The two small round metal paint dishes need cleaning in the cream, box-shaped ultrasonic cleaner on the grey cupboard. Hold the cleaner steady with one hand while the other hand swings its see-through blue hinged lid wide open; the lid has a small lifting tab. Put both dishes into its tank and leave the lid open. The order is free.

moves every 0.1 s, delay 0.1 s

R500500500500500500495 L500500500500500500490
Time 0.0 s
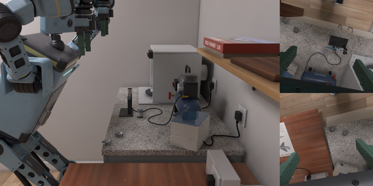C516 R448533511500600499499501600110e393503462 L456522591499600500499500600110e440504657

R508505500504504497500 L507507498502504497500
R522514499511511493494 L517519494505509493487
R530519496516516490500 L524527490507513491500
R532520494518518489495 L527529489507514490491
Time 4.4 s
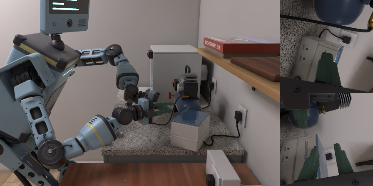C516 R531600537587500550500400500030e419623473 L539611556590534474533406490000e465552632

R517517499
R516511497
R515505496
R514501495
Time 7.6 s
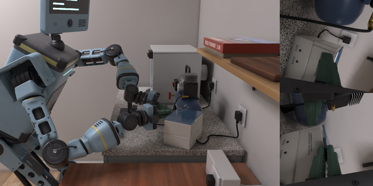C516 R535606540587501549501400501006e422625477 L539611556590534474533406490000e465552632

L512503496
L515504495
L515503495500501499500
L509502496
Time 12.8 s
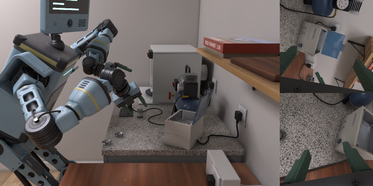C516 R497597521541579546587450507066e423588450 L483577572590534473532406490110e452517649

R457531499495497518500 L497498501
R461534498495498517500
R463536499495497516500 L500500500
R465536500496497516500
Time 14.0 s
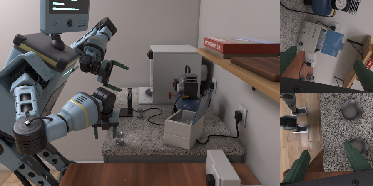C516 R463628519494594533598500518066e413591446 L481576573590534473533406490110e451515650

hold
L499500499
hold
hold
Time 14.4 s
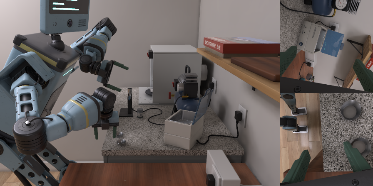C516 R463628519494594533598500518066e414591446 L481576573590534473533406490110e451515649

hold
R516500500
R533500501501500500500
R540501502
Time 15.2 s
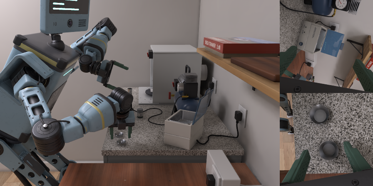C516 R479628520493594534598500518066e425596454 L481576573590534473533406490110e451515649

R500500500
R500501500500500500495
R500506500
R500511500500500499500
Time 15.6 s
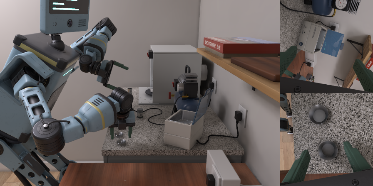C516 R480629520494594534598500518061e425596454 L481576573590534473533406490110e451515649

R501512500
R501510500500500500494
R500508500
R500505500
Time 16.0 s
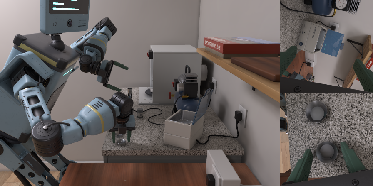C516 R480634520494594534598500518055e424597454 L481576573590534473533406490110e451515649

hold
hold
R500500500500500500482
hold
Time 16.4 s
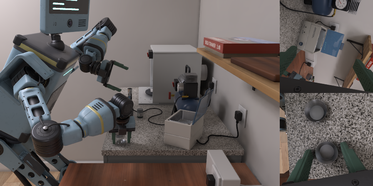C516 R480634520494594534598500518048e424598454 L481576573590534473533406490110e451515649

hold
hold
R500500500500500500494
hold
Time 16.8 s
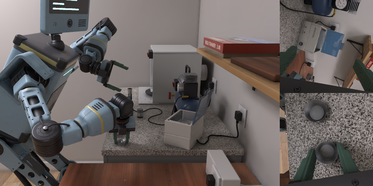C516 R480634520494594534598500518041e424598454 L481576573590534473533406490110e451515649

hold
R501487500
R504472500500502500500
R514461501500505500500
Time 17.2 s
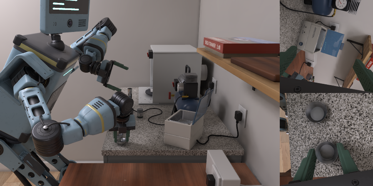C516 R480631520494594534598500518041e424597454 L481576572590534473533406490110e451515649

R523458501500508500500
R528457501500510500500
R530458501500511500500
R535463502500512500500e527478513
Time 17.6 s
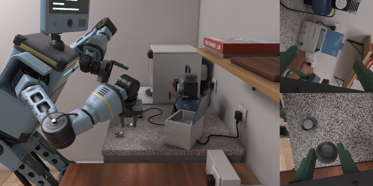C516 R490613521498594534600500505041e433592458 L481576572590534473533406490110e451515649

R541470502500513500500e526476514
R547481502500514500500
R551491502500514499500
R552497501500514499500
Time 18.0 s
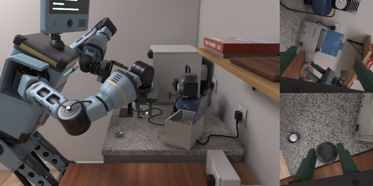C516 R508602522504594534599501486041e445583465 L481576573590534473533406490110e451515649

R553498501500514499500
R554499501500514499500
R553499502500513499500
R548499501500512499500
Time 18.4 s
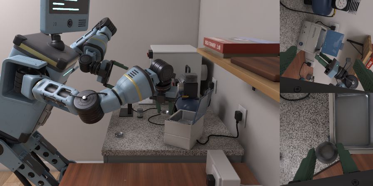C516 R531600523511594533594500466041e455577478 L481576573590534473533406490110e451515649

R542499501499511499500
R534500500499509499500
R521500500
R508501500500502499500
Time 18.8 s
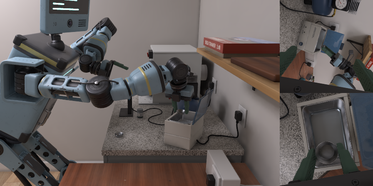C516 R547599524516594530588500453041e464568494 L481576573590534473533406490110e451515649

R501502499
hold
R500504500
R499518500500502501500
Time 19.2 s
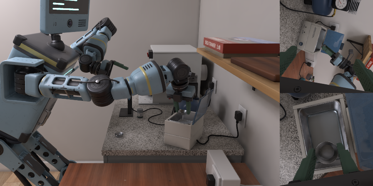C516 R548600524517594530588499452041e464567496 L481576572590534473533406490110e451515649

R499532498500503501500
R500540498
R500539500
R500529500
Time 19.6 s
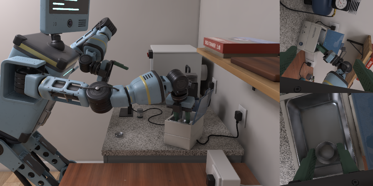C516 R547613523517594530587500450041e463573494 L481576572590534473533406490110e451515649

R500517500
R500509500
R500504500
hold
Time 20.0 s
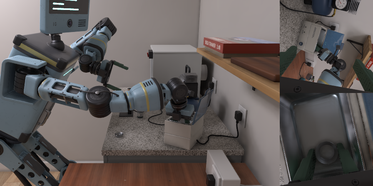C516 R547620523517594530587500450041e462578494 L481576572590534473533406490110e451515649

hold
R500500500
hold
hold
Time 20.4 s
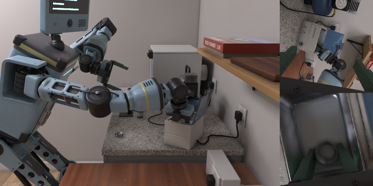C516 R547620523517594530587500450041e462578494 L481576573590534473533406490110e451515649

hold
R500500500500500500510
R500500500500500500507
hold
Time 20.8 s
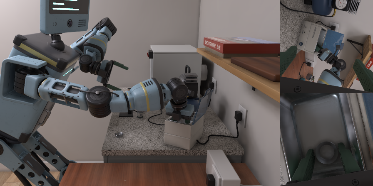C516 R547620523517594530587500450049e462578494 L481576572590534473533406490110e451515649

hold
hold
R500495500
R500488500
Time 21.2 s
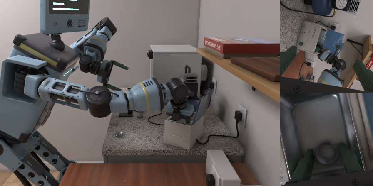C516 R547620523517594530587500450048e462578494 L481576572590534473533406490110e451515649

R500476500
R500467500
R500463500
R498464501500500500504
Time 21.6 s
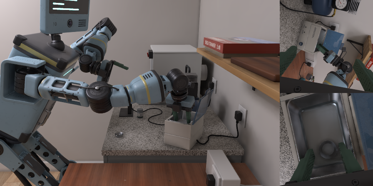C516 R547608523517594530587500450048e463573494 L481576573590534473533406490110e451515649

R487477504500498500500
R474492507500497500500
R466502508500496501504
R459502510500494501500
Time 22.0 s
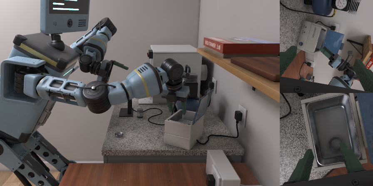C516 R540600525517594530588500453056e461572489 L481576573590534473533406490110e451515649

R451503513500493500504
R447503514500493500500
R447503513500493501503
R447503513500493501500
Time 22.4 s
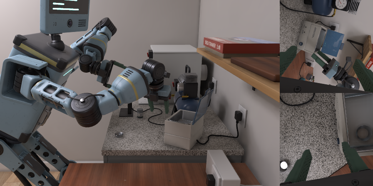C516 R520601530514594531592499461063e453580476 L481576572590534473533406490110e451515649

R448504514500493501503
R450508513500493501500
R453514513500494501500
R459522511500494501500e483517489
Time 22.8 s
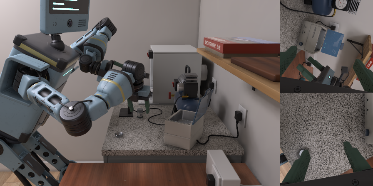C516 R498604535511594532595499470066e445584467 L481576573590534473533406490110e451515649

R464530510500494501500
R469535508501494501500
R472537507501495501500
R474537506500495501500
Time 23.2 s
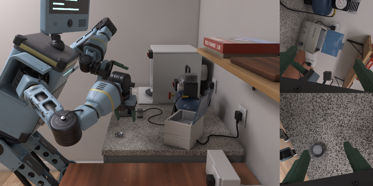C516 R483617539508594533598499478066e438592462 L481576573590534473533406490110e451515649

R475536506500495500500
R483523504500497500500
R494509502
R500501501
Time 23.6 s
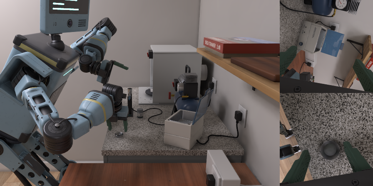C516 R475628540506594533599500483066e431597459 L481576572590534473533406490110e451515649

hold
R500500500500500500495
R502504498
R503510497
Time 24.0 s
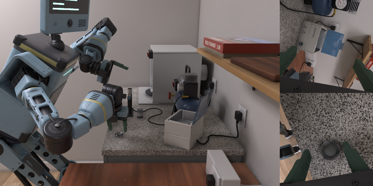C516 R475629541506594533599500483061e431597459 L481576572590534473533406490110e451515649

R503512497500500501500
R501511499500500501494
R501508500
R500505500
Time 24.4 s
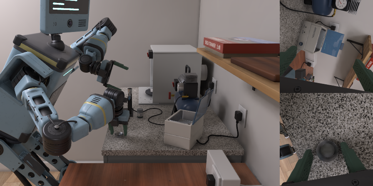C516 R476634540505594533599501483055e430599459 L481576572590534473533406490110e451515649

R500502500
hold
R500500500500500500482
hold
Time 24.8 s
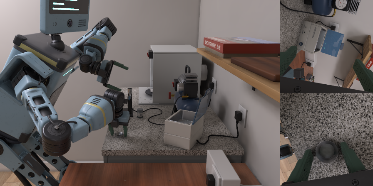C516 R476634540505594533599501483048e430599459 L481576572590534473533406490110e451515649

hold
hold
R500500500500500500495
hold
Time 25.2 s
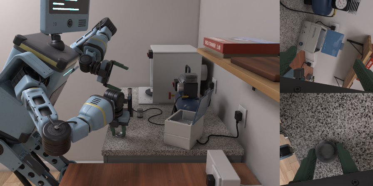C516 R476634540505594533599501483040e430599459 L481576572590534473533406490110e451515649

hold
R502486500500501500500
R506472500500503500500
R516463499500510500500
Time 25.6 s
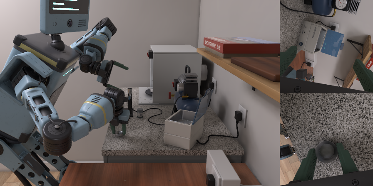C516 R477630540506594533598500482040e430599459 L481576572590534473533406490110e451515649

R526460498500517500500
R532459497500520500500
R534459498500521500500
R537463498500522500500
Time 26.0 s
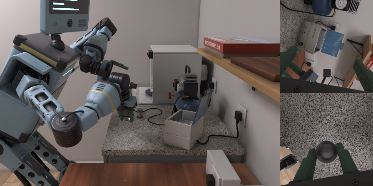C516 R488613539513594531591501459040e438593463 L481576572590534473533406490110e451515649

R541470497500523500500
R547480496500524500500
R550489496500524499500
R552495496500524499500
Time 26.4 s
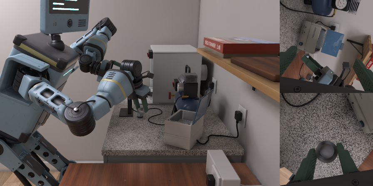C516 R506602538523594525571501430040e448586471 L481576573590534473533406490110e451515649

R553498495500524499500
R554499495500524499500
R554498495500524499500
R554499496500523499500
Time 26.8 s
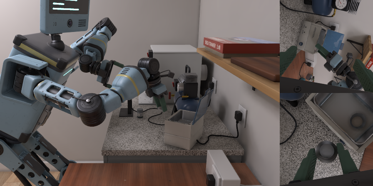C516 R529601536530594515542501409040e456582482 L481576572590534473533406490110e451515649

R552499496500523499500
R546499496500520499500
R538499496499517499500
R533499497499515499500
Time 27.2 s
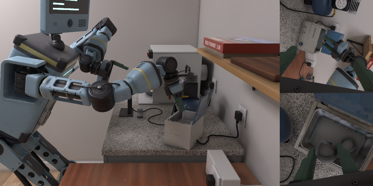C516 R549600535533594505512501401040e464573498 L481576573590534473533406490110e451515649

R522500498499510499500
hold
R502501499
hold
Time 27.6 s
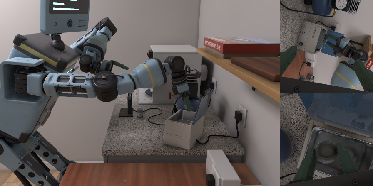C516 R556600535535594500500500400040e467567509 L481576573590534473533406490110e451515649

hold
R499516498
R497532495500500501500
R498540495
